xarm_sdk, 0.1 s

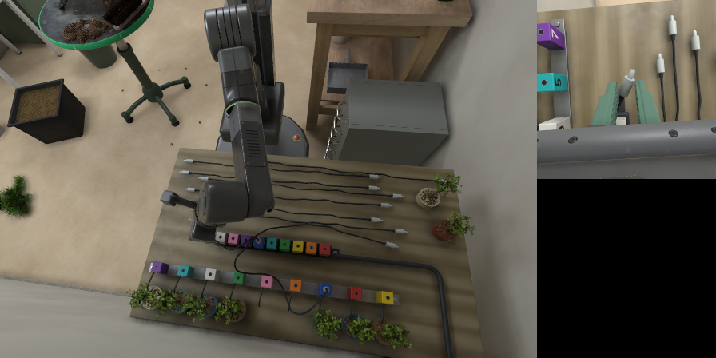R 634 -20 87, -1 -48 -88, -100 0 1, 20. Base. Camera 784 221 740, -40 -11 -91, -11 99 -7
arm.set_servo_cartesian([634.0, -19.9, 86.7, 179.4, -28.6, -89.8])
arm.set_gripper_position(152)
base.move(0.0, 0.0, 0.0)

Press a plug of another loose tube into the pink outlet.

arm.set_servo_cartesian([633.8, -34.2, 70.1, 178.8, -18.7, -86.0])
base.move(0.0, -0.2, 0.0)
